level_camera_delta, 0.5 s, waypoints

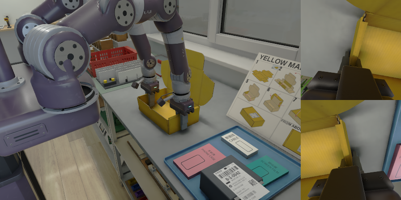R 99 521 723, 2 100 -4, 54 -4 -84, 14. L -33 521 927, -2 100 4, 53 5 -84, 14. Base. Camera 1323, -3 48 88, 100 6 0

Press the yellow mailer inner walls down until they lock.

R500483501498500499515 L501483500502500501515 B500500500
